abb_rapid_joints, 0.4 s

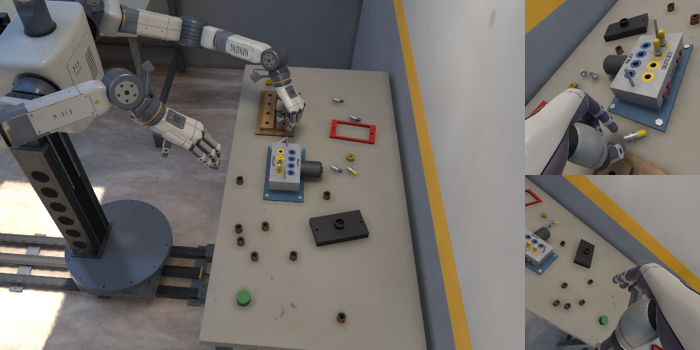R joints -8 122 26 116 102 -61 42, 488 -320 372, 0 0 -100, 100 0 0, 96, tips 15 -12 123, 21 106 124, 4 106 125, -13 107 122, -28 104 102. L joints 62 25 -58 62 78 -60 -13, 688 107 58, -13 -16 -98, -76 65 0, 7, tips 15 -31 125, 15 -62 125, 6 -43 74, -10 -40 66, -21 -39 60. Torso joints 720. Base. Camera 704 -996 1144, -5 63 -77, 100 8 0
T_ROB_R: MoveAbsJ [-7.7,122.3,26.5,115.6,102.4,-60.6,41.7], vmax, fine, tool0;
T_ROB_R: g_MoveTo 96.0;
T_ROB_R: Set_thumb [14.9,-12.0,123.1];
T_ROB_R: Set_index [21.1,105.6,124.2];
T_ROB_R: Set_middle [3.9,106.3,125.3];
T_ROB_R: Set_ring [-12.6,106.7,121.6];
T_ROB_R: Set_little [-28.1,104.3,102.2];
T_ROB_L: MoveAbsJ [62.2,25.1,-57.6,61.9,78.1,-60.0,-12.9], vmax, fine, tool0;
T_ROB_L: g_MoveTo 7.1;
T_ROB_L: Set_thumb [15.0,-30.7,124.7];
T_ROB_L: Set_index [15.3,-62.4,125.3];
T_ROB_L: Set_middle [6.4,-43.4,74.5];
T_ROB_L: Set_ring [-9.6,-39.9,66.2];
T_ROB_L: Set_little [-21.3,-38.7,59.7];
Set_torso [719.8];
Set_base [0.0,0.0,0.0];

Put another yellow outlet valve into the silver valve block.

T_ROB_L: MoveAbsJ [61.4,24.6,-58.3,61.5,76.6,-58.9,-13.9], vmax, fine, tool0;
T_ROB_L: Set_thumb [14.9,-30.8,124.8];
T_ROB_L: Set_index [15.0,-63.0,124.8];
T_ROB_L: Set_middle [6.4,-43.8,74.3];
T_ROB_L: Set_ring [-9.6,-39.9,66.3];
T_ROB_L: Set_little [-21.0,-38.8,59.0];
